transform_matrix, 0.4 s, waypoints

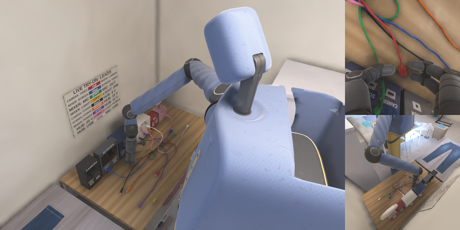R 598 -481 18, 4 0 -100, -25 97 -1, 33, tips 0 -28 158, 15 26 160, -15 27 160. Base. Camera 96 514 1234, 19 -76 -61, -96 -28 4
matrix: -0.968 -0.248 0.041 0.598 -0.248 0.969 -0.001 -0.481 -0.040 -0.011 -0.999 0.018; gripper: 0.033; thumb: 0.000 -0.028 0.158; index: 0.015 0.026 0.160; middle: -0.015 0.027 0.160
base: 0.000 0.000 0.000

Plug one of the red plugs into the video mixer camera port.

matrix: -0.934 -0.357 0.032 0.601 -0.357 0.934 0.001 -0.481 -0.030 -0.011 -0.999 0.017; gripper: 0.025; thumb: 0.000 -0.023 0.157; index: 0.015 0.022 0.159; middle: -0.015 0.023 0.159
